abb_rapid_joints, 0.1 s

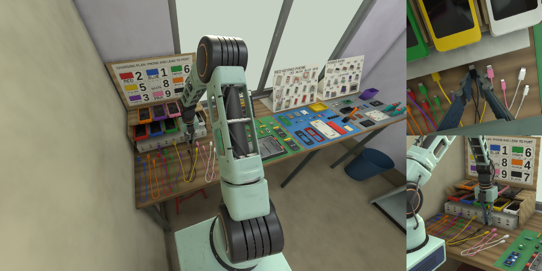R joints 9 44 12 100 -16 32 13, 560 0 44, 8 -1 -100, 0 -100 1, 15. Torso joints 373. Base. Camera -5 109 709, 64 -22 -74, -32 -95 0
MoveAbsJ [8.6,44.3,11.7,100.2,-16.0,32.4,12.8], vmax, fine, tool0;
g_MoveTo 14.9;
Set_torso [373.4];
Set_base [0.0,0.0,0.0];

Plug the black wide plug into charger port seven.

MoveAbsJ [8.6,44.4,11.7,99.9,-15.9,32.6,12.8], vmax, fine, tool0;
g_MoveTo 7.1;
